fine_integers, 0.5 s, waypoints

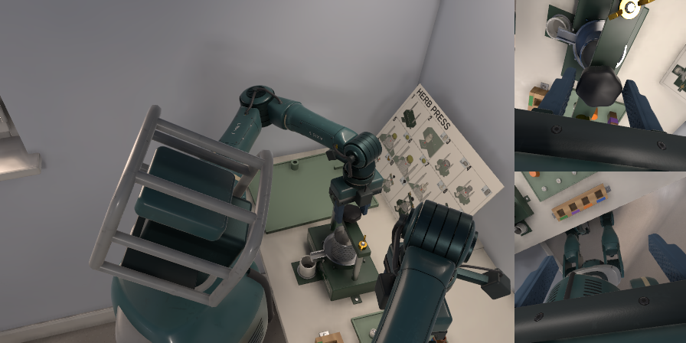R 327 -132 512, 0 0 -100, 0 -100 0, 110. L 379 298 217, 1 -1 -100, 95 31 1, 57. Base. Camera 121 -436 1151, 3 69 -73, 100 -6 -1
32673,-13204,51155,-31413,-1,-3,11000,37877,29755,21651,18355,25350,-26,5736,0,0,0

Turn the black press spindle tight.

32661,-13203,51154,-31415,-2,-4,11000,37897,29709,21664,3020,31221,-37,5735,7,7,0
